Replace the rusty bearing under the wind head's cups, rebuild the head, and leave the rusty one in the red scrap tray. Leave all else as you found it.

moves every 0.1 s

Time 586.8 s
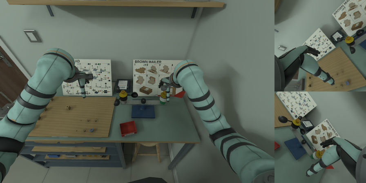C544 R533598349500600500481500598081t513490603i518589604m503590605e582604294 L440587345500600500519500402081t513510603i518411604m503410605e401586280

R500498499 L500498499
R498498495
R494497490e504496502
R488496482500503500500e513486506 L500499498
R482496473500506500500e519473512
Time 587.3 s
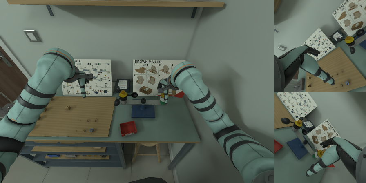C544 R530597344500600500483500599081t513490603i518589604m503590605e585601295 L440587345500600500519500402081t513510603i518411604m503410605e402586280

R477497467500510500500e520459519
R500501498499500501500
hold
hold
R501498499
hold
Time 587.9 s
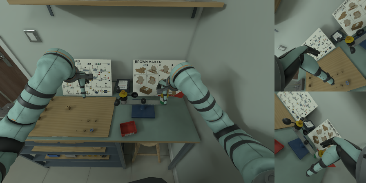C544 R530597344499600499484501599081t513490603i518589604m503590605e585601295 L440587345500600500519500402081t513510603i518411604m503410605e402586280

B501503498
B504513490
B509527479
B513539469
B516545464
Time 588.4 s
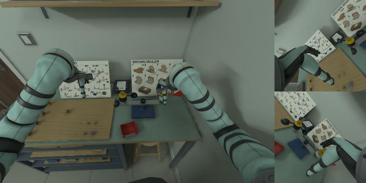C544 R528598344499600499484500599081t513490603i518589604m503590605e581600296 L439586345499600500519500402081t513510603i518411604m503410605e398587280

B516545465
B513537471
B508524481
B503510491
B500502490
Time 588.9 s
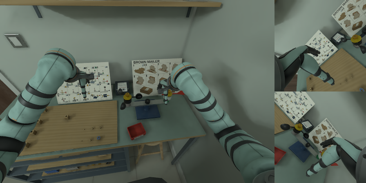C544 R531597343500600499484501599081t513490603i518589604m503590605e589601294 L442587344501600499519499402081t513510603i518411604m503410605e405586279

B500501479
B500503466
B499505454
B500507443
B500508435
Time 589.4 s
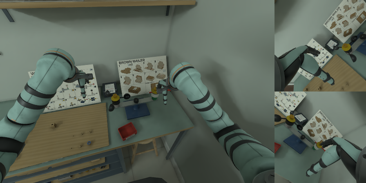C544 R530597344499600499484501599081t513490603i518589604m503590605e585601295 L440587345500600500519500402081t513510603i518411604m503410605e402586280

B500508429
B500508426
B500508426
B500508429
B500508434
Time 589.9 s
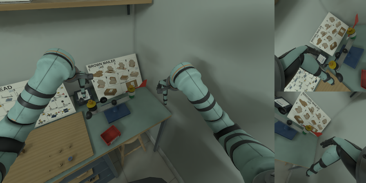C544 R530597344499600499484501599081t513490603i518589604m503590605e586601293 L440587345500600500519500402081t513510603i518411604m503410605e402586282

B500507441
B500505450
B500504462
B500503475
B500501488
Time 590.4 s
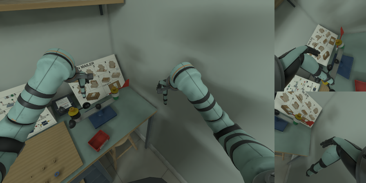C544 R530597344499600499484501599081t513490603i518589604m503590605e585601295 L440587345500600500519500402081t513510603i518411604m503410605e401586280

hold
hold
B500500500
hold
Li501500500
Li502500500m501500500
Lm502500500
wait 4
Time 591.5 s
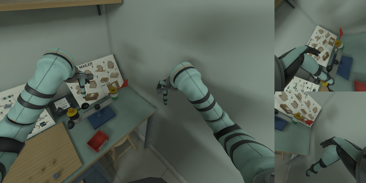C544 R530597344499600499484501599081t513490603i518589604m503590605e585601295 L440587345500600500519500402081t513510603i520411604m505411605e401586280

L495498498500501501500t500499500i500504501m500502500
L488499498500503503500t500493501i500510501m500507500
L481504497500505506500t500488501i500514501m500512500
L476511496500507508500t500485501i500512500m500512500
L472519496500509509500t500488500i500511500m500512500
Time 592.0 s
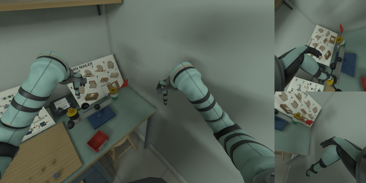C544 R530597344499600499484501599081t513490603i518589604m503590605e585601295 L433589344492600500511501401063t513499605i520425606m505421605e398588276

L469525496500510511500t500488500i500511500m500512500
L469529496500510512500t500489500i500510500m500512500
L470531496500510512500t500495500i500505500m500505500
L470532496500511512500t500496500i500503500m500505500
L471531496500511511500t500501500m500501500
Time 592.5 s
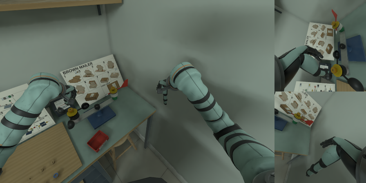C544 R530597344499600499484501599081t513490603i518589604m503590605e585601295 L415606343471596503491501400038t513486605i520437606m505435605e389595262

L476529496501508509500t500489498i500507499m500506499
L483527497501506507500t500498500i501500500m500501500
L491521498t500490498i500504499m500505499
L497514498500501501500t500503500i500497500m500499500
L500506499
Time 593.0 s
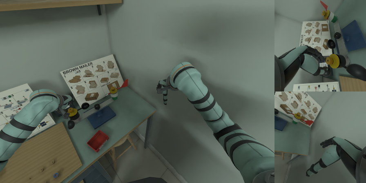C544 R530597344499600499484501599081t513490603i518589604m503590605e585601295 L407619342462592507482500402026t513479603i520441605m505440605e386599254

L501501499t500505501
hold
hold
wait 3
L501497498
hold
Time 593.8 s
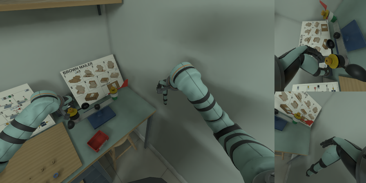C544 R530597344499600499484501599081t513490603i518589604m503590605e585601295 L407620342462592507482500402034t513484604i520438605m505438605e386599254

hold
hold
L503498502
L506498504
L507498505
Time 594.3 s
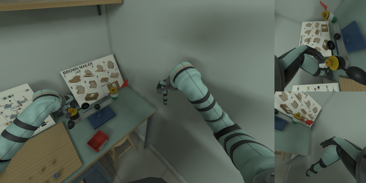C544 R530597344499600499484501599081t513490603i518589604m503590605e585601295 L408620343462592507482500402034t513484604i520438605m505438605e387599255

L507498505
L505498503
hold
hold
hold
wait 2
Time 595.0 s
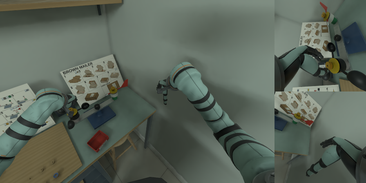C544 R530597344499600499484501599081t513490603i518589604m503590605e585601295 L410619345462592507482500402034t513484604i520438605m505438605e388599257

L500499499500500503500
L501501499501500506500
L501503498502500510500
L501505498502500513500
L502506499503500515500
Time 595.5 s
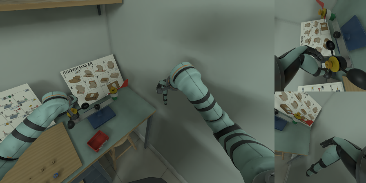C544 R530597344499600499484501599081t513490603i518589604m503590605e585601295 L410621345449586509482500402034t513484604i520438605m505438605e390600257

L502507499503500515500
L501507498503500515500
L500507499503500516500
L498507499502500515500
L497506499502500513500
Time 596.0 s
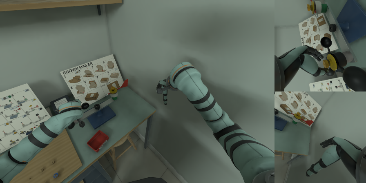C544 R530597344499600499484501599081t513490603i518589604m503590605e585601295 L409625345427567513482500402034t513484604i520438605m505438605e392603257

L497505500502500510500
L498503500501500507500
L499501499501500504500
hold
hold
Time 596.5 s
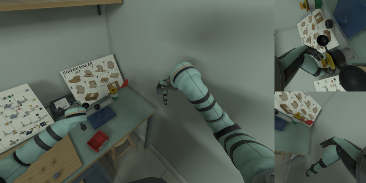C544 R530597344499600499484501599081t513490603i518589604m503590605e585601295 L408627345420558515482500402034t513484604i520438605m505438605e393604257

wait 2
L500498499t500494500i500504500m500504500
hold
Li500504500m500504500
Lt500495500i500504500m500504500
Lt500496500i500504500m500504500
Lt500501500i500499500m500504500
Lt500492498i499504499m500503499
Lt503473489i498514496m500512495
